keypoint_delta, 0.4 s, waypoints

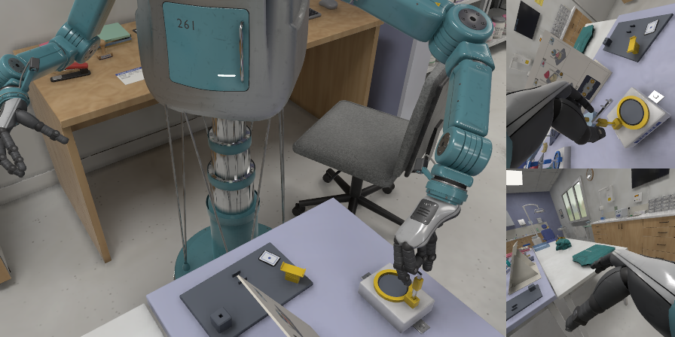R -439 569 764, 74 57 -37, -41 -6 -91, 96, tips 15 -12 123, 21 106 124, 4 106 125. L 278 653 520, 16 96 -24, 81 0 58, 23, tips 15 -20 125, 15 -73 126, 6 -44 67. Base. Camera 1594, -1 63 78, 100 1 0

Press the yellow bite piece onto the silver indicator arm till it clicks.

R500500500 L455447516508500514502500497t500505500i500495500m500500507 B500500500
